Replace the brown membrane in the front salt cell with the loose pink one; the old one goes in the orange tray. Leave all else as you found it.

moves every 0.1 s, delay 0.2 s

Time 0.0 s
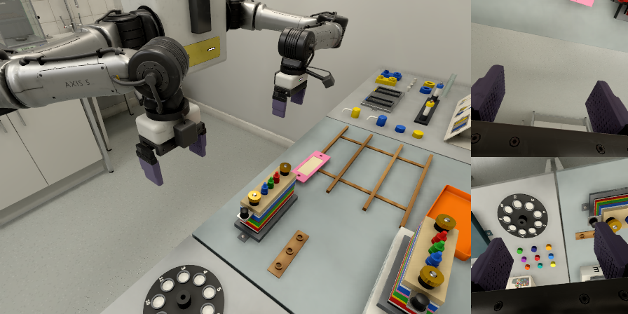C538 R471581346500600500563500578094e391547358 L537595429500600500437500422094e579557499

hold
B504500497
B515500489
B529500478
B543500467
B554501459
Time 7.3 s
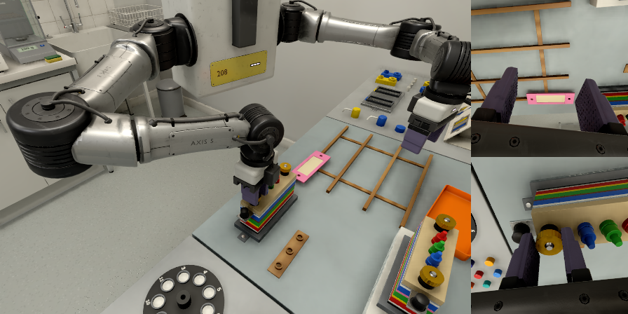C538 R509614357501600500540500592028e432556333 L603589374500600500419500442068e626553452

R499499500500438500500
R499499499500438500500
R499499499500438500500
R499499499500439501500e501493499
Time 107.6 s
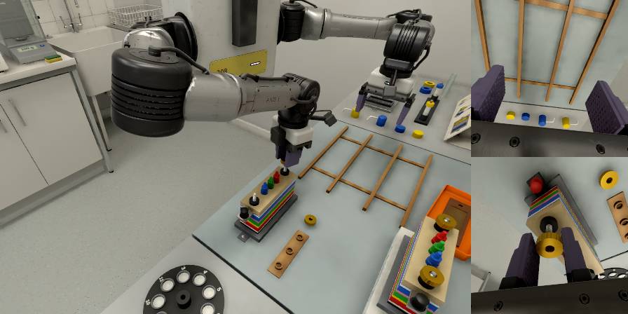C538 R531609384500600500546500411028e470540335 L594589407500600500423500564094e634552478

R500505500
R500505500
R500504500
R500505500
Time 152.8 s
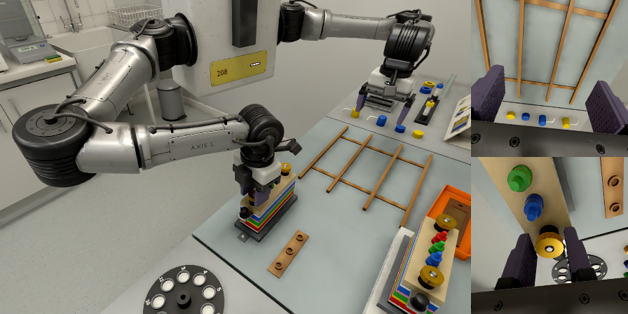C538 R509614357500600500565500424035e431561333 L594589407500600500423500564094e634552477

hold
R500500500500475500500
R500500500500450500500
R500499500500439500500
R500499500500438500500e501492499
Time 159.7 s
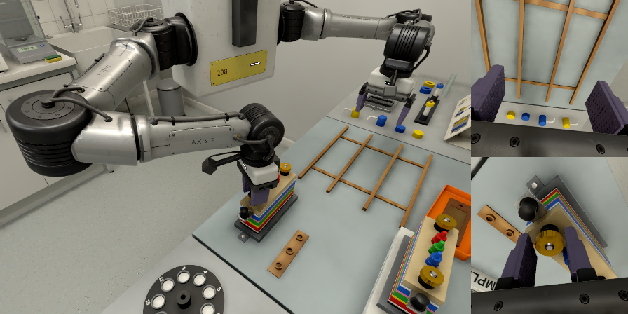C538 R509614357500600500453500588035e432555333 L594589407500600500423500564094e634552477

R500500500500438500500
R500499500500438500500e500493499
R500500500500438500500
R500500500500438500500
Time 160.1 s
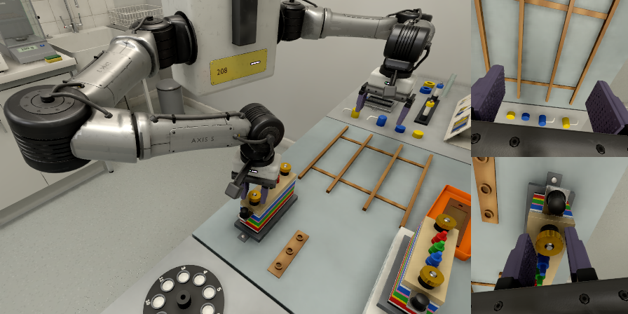C538 R509614357500600500400500507035e433552332 L594589407500600500423500564094e634552478

R500499500500438500500
R500500500500438500500e502495500
R500500500500438500500
R500500500500442500465
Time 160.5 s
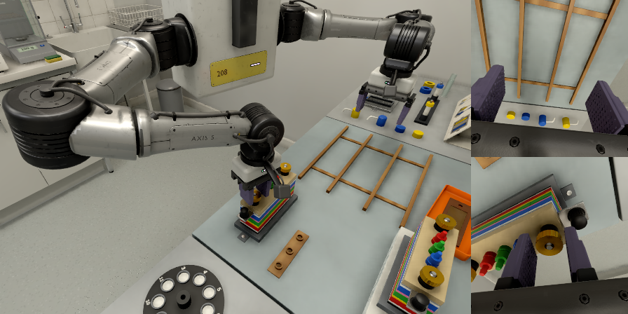C538 R509613357500600500425500434035e433551332 L594589407500600500423500564094e634552477

R500500500500458500500
R500500500500477500500
R500500500500491500500
hold
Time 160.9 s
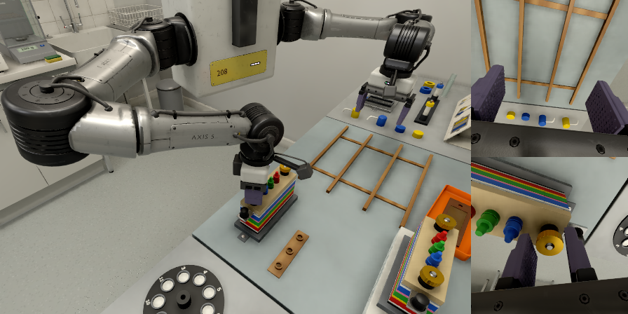C538 R509613357500600500488500401029e433550332 L594589407500600500423500564094e634552477

hold
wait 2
R500500500500525500500e502499500
R500500500500550500500
R500500500500560500500
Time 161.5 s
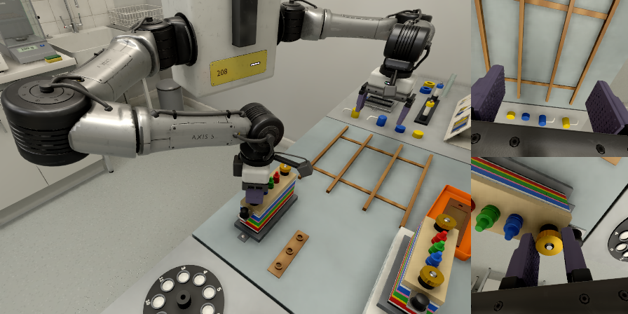C538 R509613357500600500487500401028e433549332 L594589407500600500423500564094e634552478

R500500500500561500500e499503500
R500500500500562500500
R500500500500562500500
R500500500500562500500e498504500
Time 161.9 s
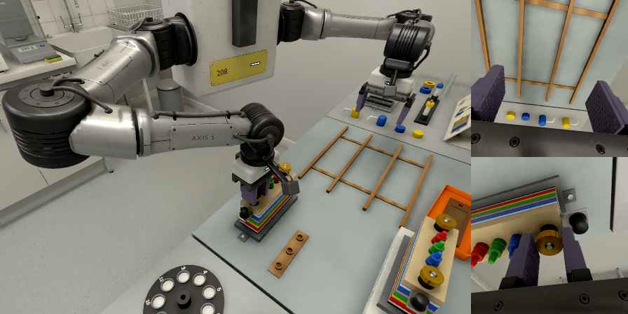C538 R509614357500600500423500437028e433551332 L594589407500600500423500564094e634552478

R500500500500562500500
R500500500500562500500
R500500500499561500500e500503500
R500500500499561500500
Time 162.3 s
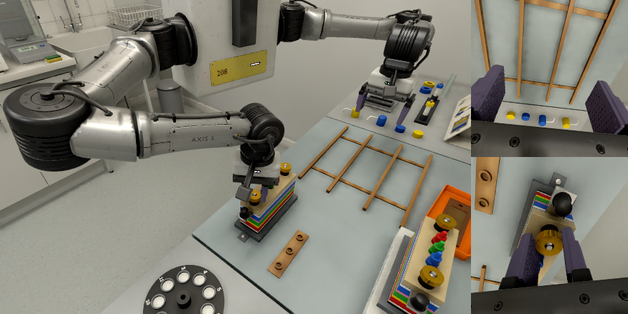C538 R509614357500600500405500532028e433553332 L594589407500600500423500564094e634552478

R500500500500561500500
R500500500500562499500e499505501
R500500500499562500500
R500500500499562500500
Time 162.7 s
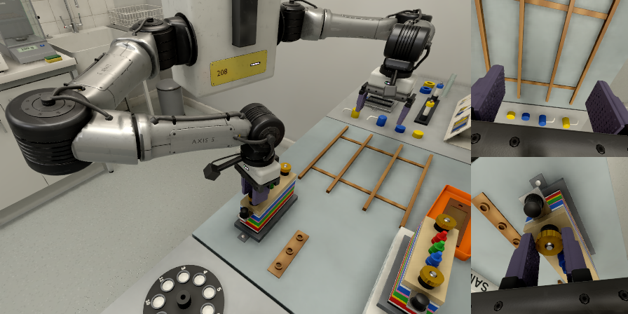C538 R509614357500600500465500594028e432555333 L594589407500600500423500564094e634552478

R500500500499562500500e499502500
R500500500499562500500
R500500500500562500500
R500500500499562500500
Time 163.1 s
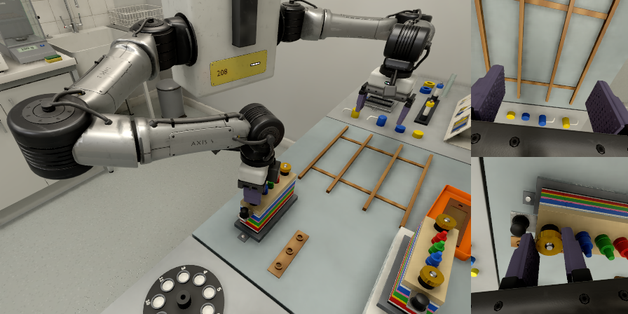C538 R509614357500600500552500585028e432557333 L594589407500600500423500564094e634552477

R500500500499562500500e499503500
R500500500500561500500
R500500500500561500500
R500500500500562500500
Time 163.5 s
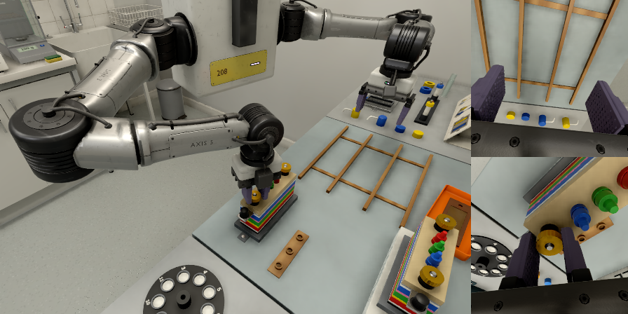C538 R509614357500600500597500523028e432558333 L594589407500600500423500564094e634552478

R500500500500559500510e499502500
R500500500500542500506
hold
R500500500500484500500
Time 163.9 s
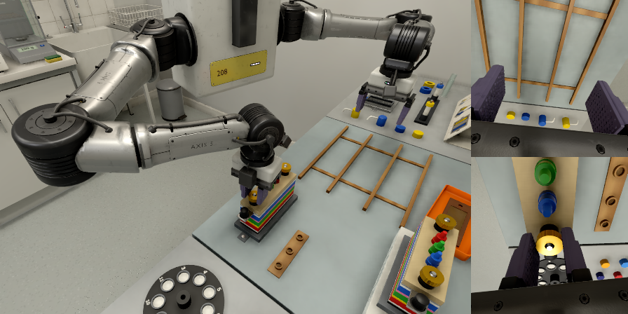C538 R509614357500600500575500433028e431560333 L594589407500600500423500564094e634552478

R500500500500455500500
R500500500500441500500
R500500500500438500500e500493499
R500500500500438500500
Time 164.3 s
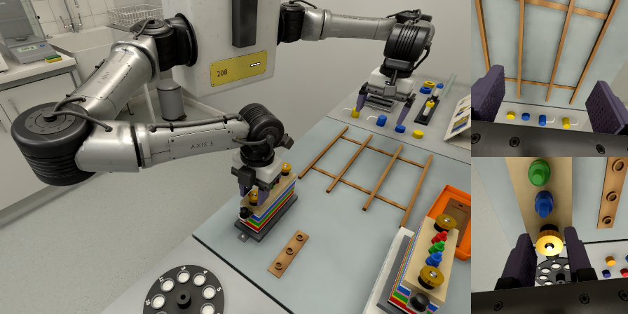C538 R509614357500600500587500451034e431560333 L594589407500600500423500564094e634552477

R500500500500438500500
R500500501500438501500
R500500500500438501500e502493499
R500500500501439500500
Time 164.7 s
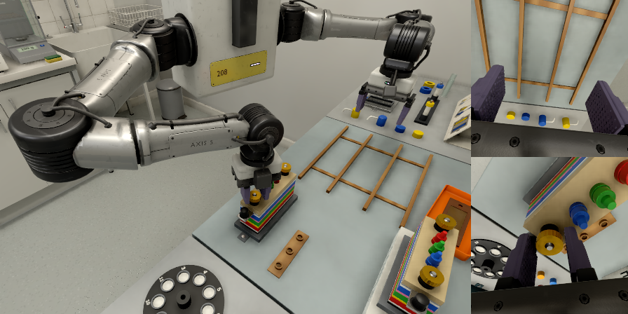C538 R509614357500600500592500538034e432558333 L594589407500600500423500564094e634552477

R500499499501439500500
R500500500500438500500
R500500501500438500500e501492499
R500500501500438500500
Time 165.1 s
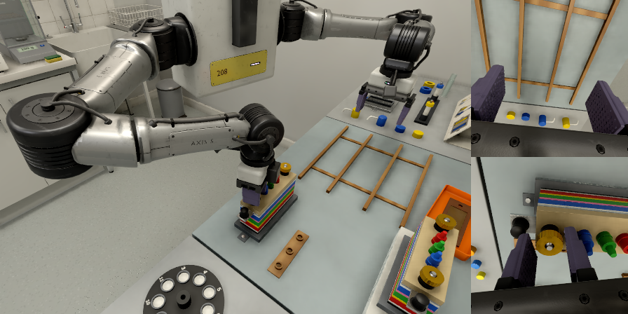C538 R509614357500600500517500599034e432556333 L594589407500600500423500564094e634552477

R500499499500438500500
R500500500500438500500
R500500500500438500500
R500500500500438500500e503493500
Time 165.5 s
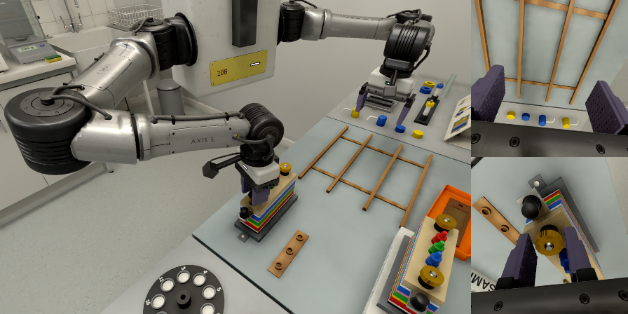C538 R509614357500600500433500574034e432554333 L594589407500600500423500564094e634552478

R500500500500439500500
R500500500500439500500
R500500500500438500500
R500499500500438500500
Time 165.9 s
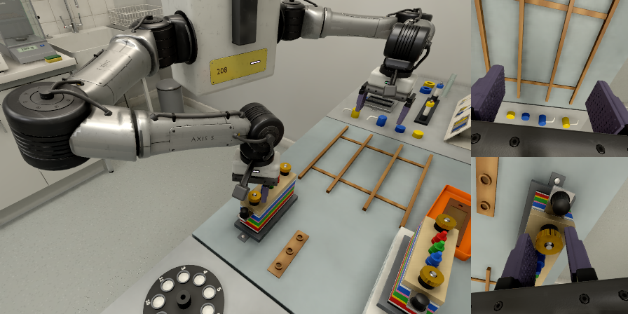C538 R509613357500600500400500505034e433552332 L594589407500600500423500564094e634551478

R500500500500438500500e503493499
R500500500500438501500
R500499500500441500465
R500499500500457500500
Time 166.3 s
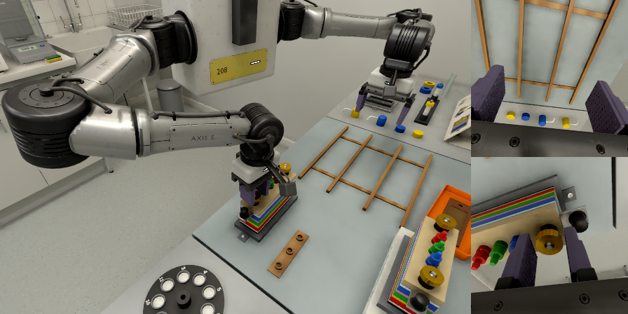C538 R509614358500600500434500425034e433550332 L594589407500600500423500564094e634552478

R500500500500475500500
R500500500500489500500
R500500500500496500500
hold
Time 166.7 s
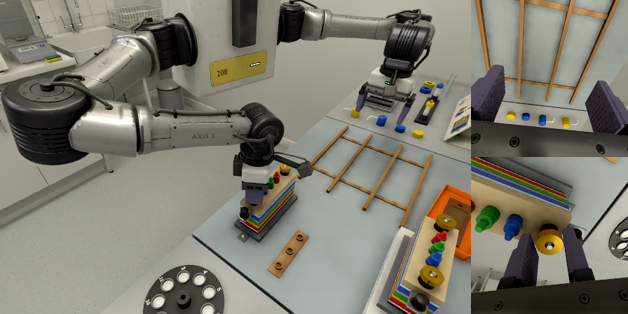C538 R509613357500600500492500400029e434549332 L594589407500600500423500564094e634552477

hold
hold
hold
R500500500500522500500
R500500500500544500500e500501500
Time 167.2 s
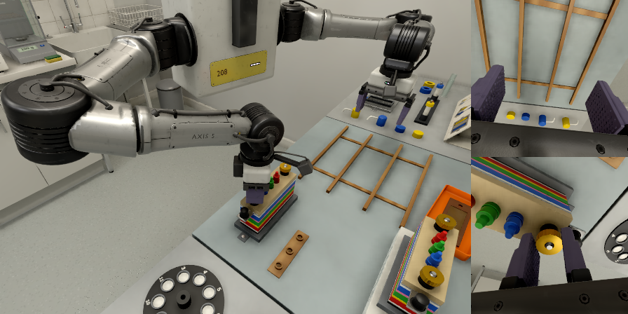C538 R509613357500600500496500400028e434549332 L594589407500600500423500564094e634552477

R500500500500554500500
R500500500500554500500
R500500500500554500500
R500500500500554500500e499502500
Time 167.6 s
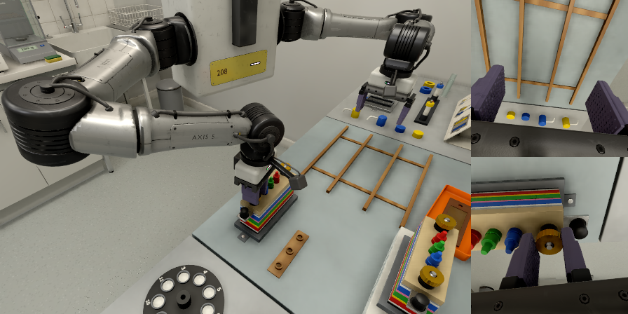C538 R509614357500600500432500427028e433550332 L594589407500600500423500564094e634552477

R500500500500554500500
R500500500499554500500
R500500500499554500500
R500500500500554500500e498503500
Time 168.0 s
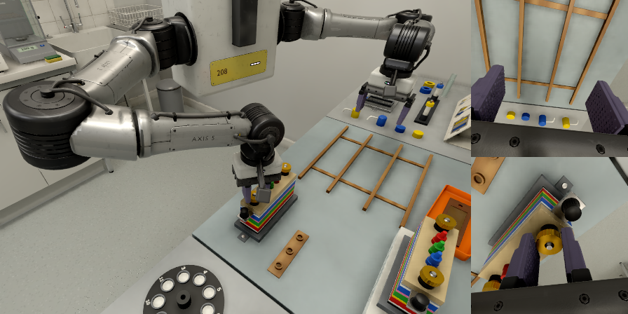C538 R509614358500600500401500486028e433551332 L594589407500600500423500564094e634552478

R500500500500554500500
R500500500500554500500
R500500500499554500500e499503500
R500500500499555500500
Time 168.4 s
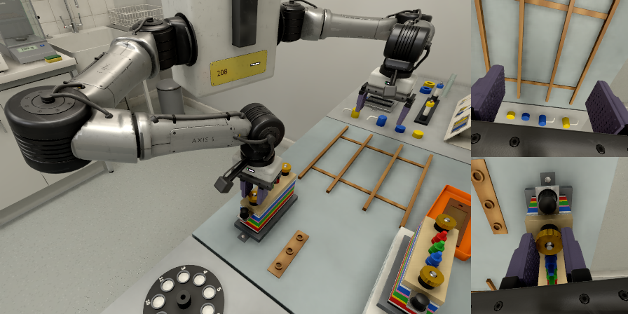C538 R509614357500600500420500560028e433553332 L594589407500600500423500564094e634552478

R500500500500555500500
R500500500500554499500e499503501
R500500500499554499500
R500500500499554500500
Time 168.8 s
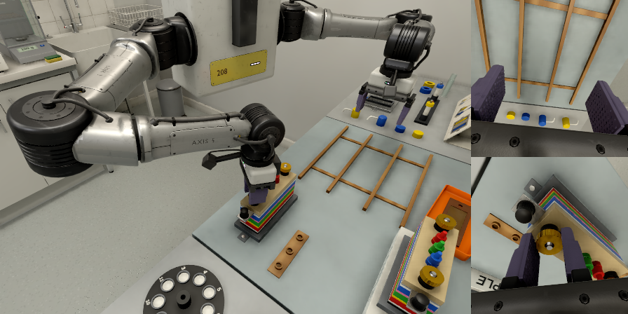C538 R509614357500600500487500599028e433555333 L594589407500600500423500564094e634552478

R499500500500554500500
R500500500500554500500e500501500
R500500500500554500500
R500500501500554500500
